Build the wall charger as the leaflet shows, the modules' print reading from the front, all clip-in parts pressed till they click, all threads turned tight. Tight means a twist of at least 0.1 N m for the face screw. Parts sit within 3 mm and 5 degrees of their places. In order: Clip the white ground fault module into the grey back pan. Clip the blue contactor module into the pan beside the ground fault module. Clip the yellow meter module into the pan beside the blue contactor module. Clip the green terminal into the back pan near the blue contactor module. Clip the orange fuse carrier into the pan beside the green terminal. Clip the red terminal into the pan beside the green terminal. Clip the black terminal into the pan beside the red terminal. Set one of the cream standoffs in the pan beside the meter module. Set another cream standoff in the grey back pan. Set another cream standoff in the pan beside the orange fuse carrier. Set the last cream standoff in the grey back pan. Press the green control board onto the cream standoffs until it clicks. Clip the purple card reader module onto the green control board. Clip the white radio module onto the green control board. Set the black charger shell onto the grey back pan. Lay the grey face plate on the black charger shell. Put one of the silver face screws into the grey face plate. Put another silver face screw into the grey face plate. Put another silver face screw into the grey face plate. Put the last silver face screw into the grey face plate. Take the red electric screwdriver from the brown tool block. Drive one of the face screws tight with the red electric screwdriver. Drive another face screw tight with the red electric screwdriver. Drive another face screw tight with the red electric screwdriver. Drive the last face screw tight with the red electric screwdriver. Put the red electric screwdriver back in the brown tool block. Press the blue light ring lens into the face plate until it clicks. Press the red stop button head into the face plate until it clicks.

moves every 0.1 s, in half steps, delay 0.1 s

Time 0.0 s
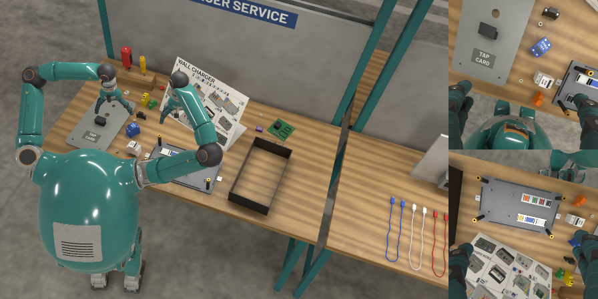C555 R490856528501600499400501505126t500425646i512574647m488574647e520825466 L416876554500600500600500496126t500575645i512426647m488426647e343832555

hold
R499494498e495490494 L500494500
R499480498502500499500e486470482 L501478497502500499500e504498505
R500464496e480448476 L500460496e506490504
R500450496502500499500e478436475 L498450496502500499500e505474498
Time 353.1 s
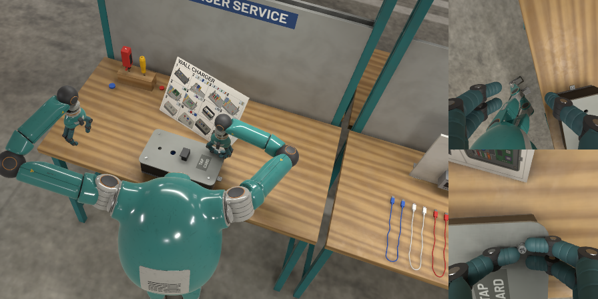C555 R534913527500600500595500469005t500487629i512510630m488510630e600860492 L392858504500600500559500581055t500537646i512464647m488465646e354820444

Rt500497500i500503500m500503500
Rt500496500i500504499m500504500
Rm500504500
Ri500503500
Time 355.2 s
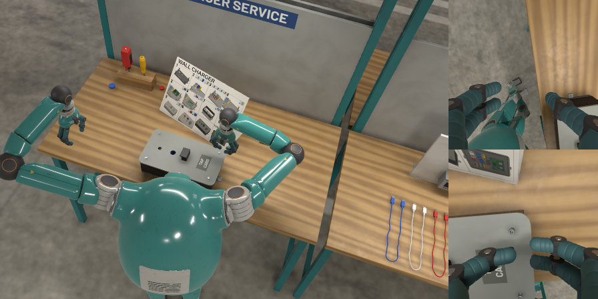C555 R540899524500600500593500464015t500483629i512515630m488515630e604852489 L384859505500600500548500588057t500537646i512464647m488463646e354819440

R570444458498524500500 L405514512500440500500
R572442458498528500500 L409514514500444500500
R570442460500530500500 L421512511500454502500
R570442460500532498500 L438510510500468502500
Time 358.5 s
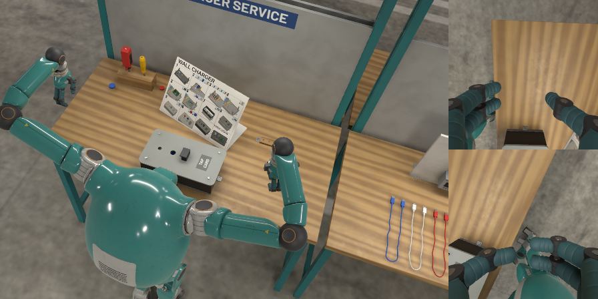C555 R580857456500600500513500401015t500483629i512515630m488515630e584820385 L369863562499600500535500594057t500538646i512463647m488463646e340816495

B504538430
B504538430
B503537431
B503536432
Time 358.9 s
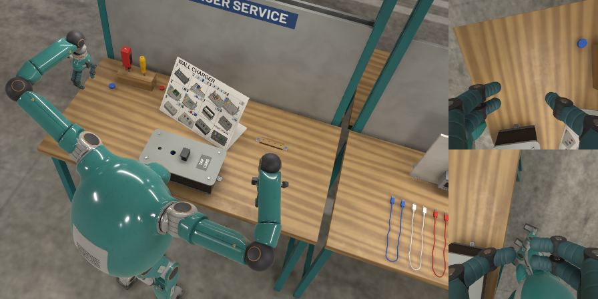C555 R568857439500600500492500400015t500483629i512515630m488515630e557820369 L384863587499600500554500584057t500538646i512463647m488463646e342816528

B503535435
B503533439
B502531442
B502528446
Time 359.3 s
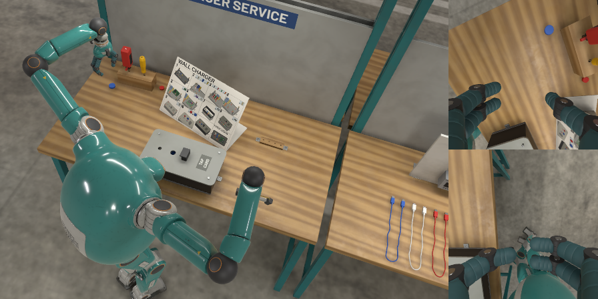C555 R553857426500600500472500404015t500483629i512515630m488515630e528820359 L403863608499600500570500572057t500538646i512463647m488463646e349816558

B502525452
B501522458
B501520464
B501516471
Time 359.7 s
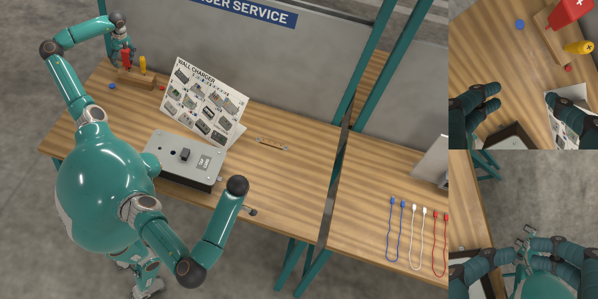C555 R541857418500600500458500409015t500483629i512515630m488515630e506820355 L420863620499600500580500560057t500538646i512463647m488463646e359816579

B501512477
B500509484
B500505491
hold
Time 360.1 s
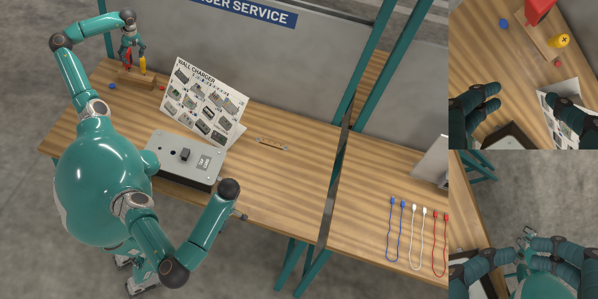C555 R534857415500600500451500413015t500483629i512515630m488515630e495821355 L429863626499600500584500554057t500538646i512463647m488463646e365816589

hold
hold
hold
hold
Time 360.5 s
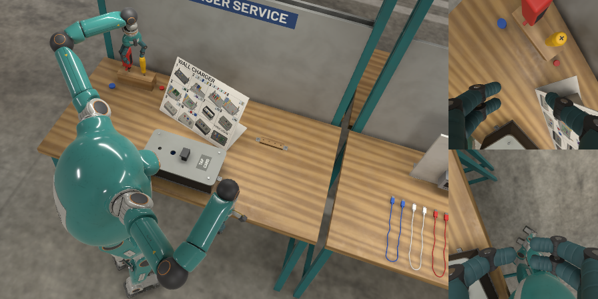C555 R534858414500600500451500413015t500483629i512515630m488515630e495821355 L430863625500600500584500554057t500538646i512463647m488463646e366816590

L491502518500492500500
L484506537500482500500
L475510564500466500500
L467514584500448500500
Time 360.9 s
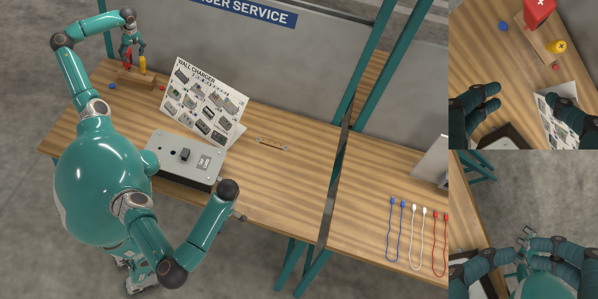C555 R534857414500600500451500413015t500483629i512515630m488515630e495821355 L428863629500600500581500559057t500538646i512463647m488463646e366817590

L462516595500436500500
L462514595500434500500
L465518583500444500500
L472522566502458501500
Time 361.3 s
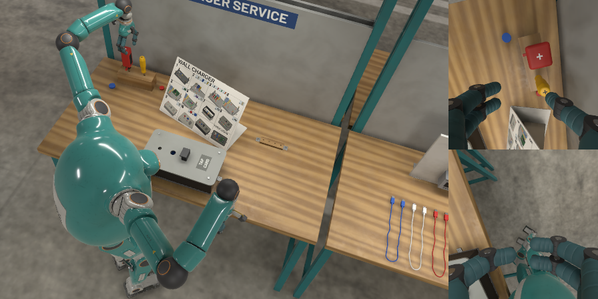C555 R534857414500600500451500413015t500483629i512515630m488515630e495821355 L420866649500600499547501588057t500538646i512463647m488463646e371820595

L482526540502476501500
L495524515502490501500
L499514502
hold
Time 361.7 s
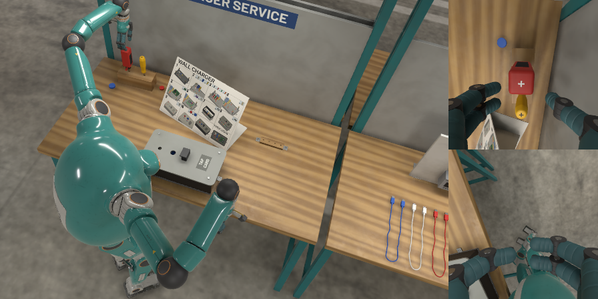C555 R534857414500600500451500413015t500483629i512515630m488515630e495821355 L416872659500600499527501596057t500538646i512463647m488463646e375824598

hold
hold
L494520499
L487542498
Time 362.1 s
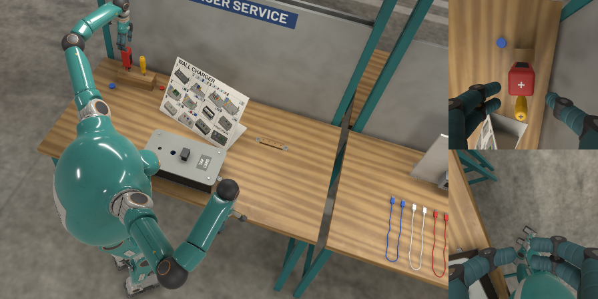C555 R534857414500600500451500413015t500483629i512515630m488515630e495821355 L416872658500600500527500596057t500538646i512463647m488463646e374824597

L492564498501500498500
L498580499
L501586498498498499500
L501580498
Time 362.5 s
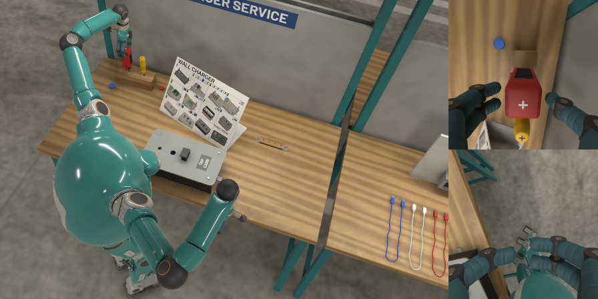C555 R534857414500600500451500413015t500483629i512515630m488515630e495821355 L414886658500600500527500596057t500538646i512463647m488463646e372823596

L500560500
L500538500
L500518500
hold
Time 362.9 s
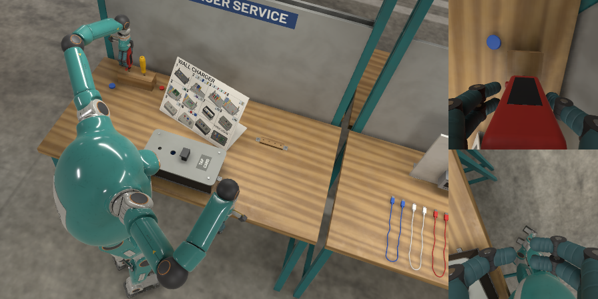C555 R534857414500600500451500413015t500483629i512515630m488515630e495821355 L414899658500600500527500596057t500538646i512463647m488463646e373826598

hold
hold
Lt500495500i500505500m500505500
hold
Lt500495500i500505500
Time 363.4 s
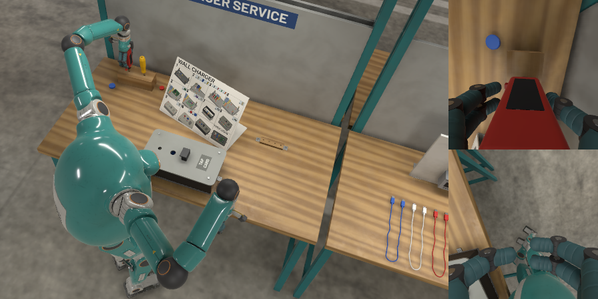C555 R534857414500600500451500413015t500483629i512515630m488515630e495821355 L414900658500600500527500596054t500536646i512465647m488465646e373826598

Lt500495500i500505500m500505500
Lt500495500i500505500m500504500
Lt500495500i500505500m500504500
Lt500494500i500505500m500504500
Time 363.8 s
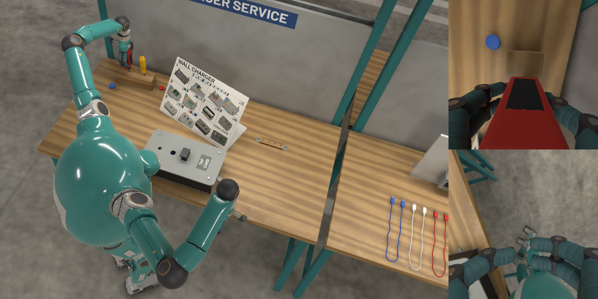C555 R534857414500600500451500413015t500483629i512515630m488515630e495821355 L414900658500600500527500596043t500530646i512471647m488470646e373826598

Lt500500499i500505500m500504500
Li500500499m500504501
Lt500490497i500506498m500505499
Lt500471490i500519494m500517495
Lt500457478i500531488m500529488
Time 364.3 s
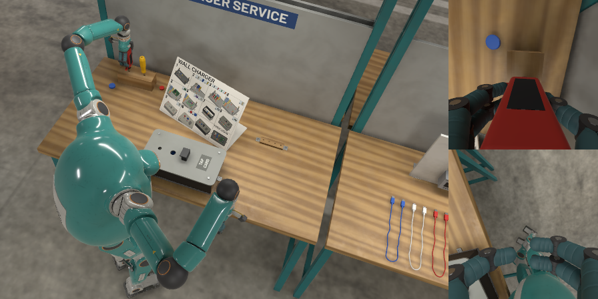C555 R534857414500600500451500413015t500483629i512515630m488515630e495821355 L414900658500600500527500596038t500528645i512473646m488473647e373826598

Lt500455474i500536485m500534485
Li500537484m500535484
L500488500
L500470500t500458475
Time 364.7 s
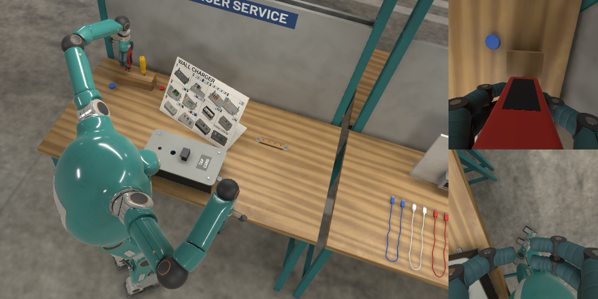C555 R534857414500600500451500413015t500483629i512515630m488515630e495821355 L414900658500600500527500596035t500525645i512473646m488473646e374826598

L500442500
L500416500
L501406485
L504416462
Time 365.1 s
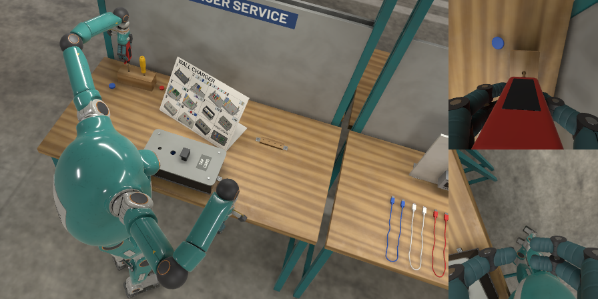C555 R534857414500600500451500413015t500483629i512515630m488515630e495821355 L414886658500600500527500596035t500525644i512473646m488473646e373824597

L516440436502504501500e470470471
L538468419500510500500
L553490412500514500500
L558498410500518500500
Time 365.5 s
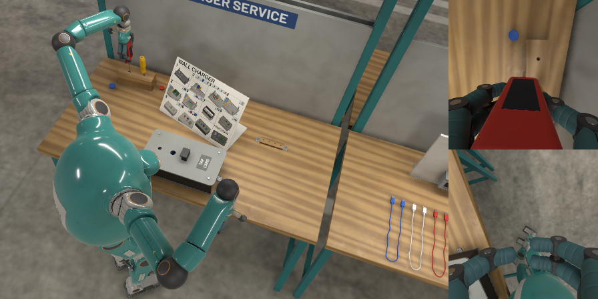C555 R534857414500600500451500413015t500483629i512515630m488515630e495821355 L420875643500600500531500595035t500525644i512473646m488473646e367817591

L561496410498522499500
L560494411498522499500
L560494411498524499500
L559494413498526499500
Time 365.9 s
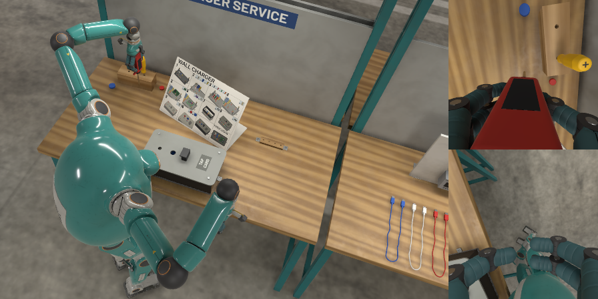C555 R534857414500600500451500413015t500483629i512515630m488515630e495821355 L433875624500600501546499589035t500525644i512473646m488473646e366816590

L559496413499528502500
L558496410499530502500
L558494410498530499500
L559494413498530499500
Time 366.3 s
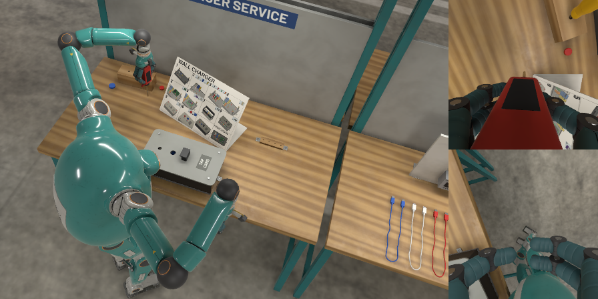C555 R534857414500600500451500413015t500483629i512515630m488515630e495821355 L447874604499600501564500576035t500525644i512473646m488473646e372820595

L561496414498532499500
L564496416498532499500e590546540
L567494419500532500500t500458476m500536483e602544533
L571494421500534500500e618542523
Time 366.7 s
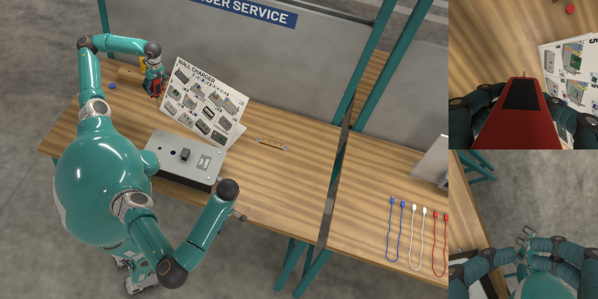C555 R534858414500600499451500413015t500483629i512515630m488515630e495821355 L461874586500600500581500559035t500525644i512473646m488473646e387830604

L577494427500534500500e623532510
L580498428499532502500e620510497
L582496434500532500500e608488485
L584494435498532499500e601480477
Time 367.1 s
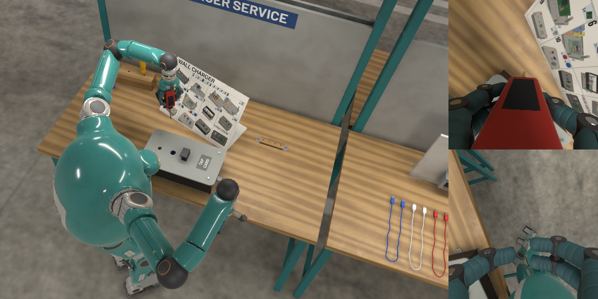C555 R534858414500600499451500413015t500483629i512515630m488515630e495821355 L478873570499600500593501537035t500525644i512473646m488473646e414836606

L585494437498532499500e598480469
L585496437500530500500e595480462
L585494437501528498500e589478455
L586494435499528497500e588486450
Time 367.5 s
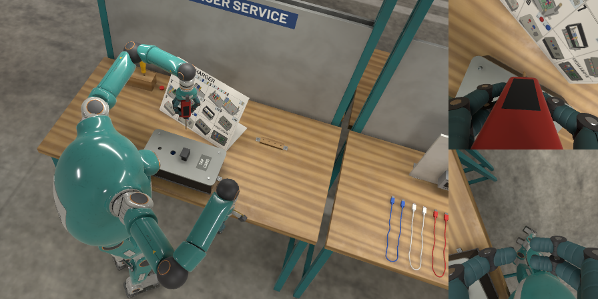C555 R534857414500600500451500413015t500483629i512515630m488515630e495821355 L497872556499600500599501513035t500525644i512473646m488473646e437832599

L583496436498528499500e586496444
L583496436500526500500
L585494437501524498500
L585494437501522498500
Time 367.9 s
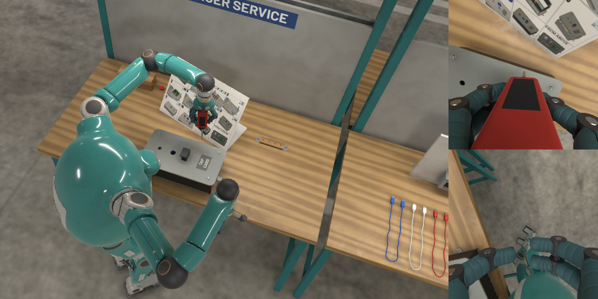C555 R534857414500600500451500413015t500483629i512515630m488515630e495821355 L516872542499600500600501493035t500525644i512473646m488473646e456830587

L579496441499518497500
L569500447499514497500
L550508462500510500500
L529514478
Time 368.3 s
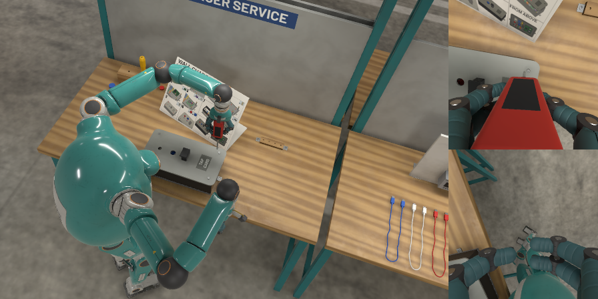C555 R534857414500600500451500413015t500483629i512515630m488515630e495821355 L532872530499600500598501480035t500525644i512473646m488473646e471830570

L513514493499502497500
hold
hold
hold
